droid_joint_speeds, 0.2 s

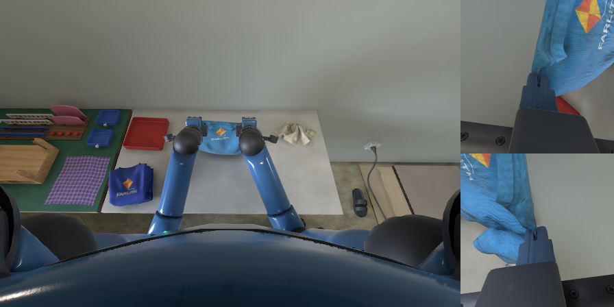R joints -27 1 117 -22 -71 -64, 560 -64 338, 78 0 -62, 62 -1 78, 2. L joints -15 -3 121 -12 -68 -76, 562 130 337, 79 -1 -62, -62 1 -79, 2. Torso joints 838. Base. Camera 95 0 964, 47 0 -88, 1 -100 0

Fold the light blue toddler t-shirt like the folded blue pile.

[0.01, 0.09, 0.11, -0.06, -0.05, -0.09, 1.00, -0.01, 0.09, 0.13, -0.03, -0.05, -0.03, 1.00, 0.000, 0.000, 0.000, 0.00]
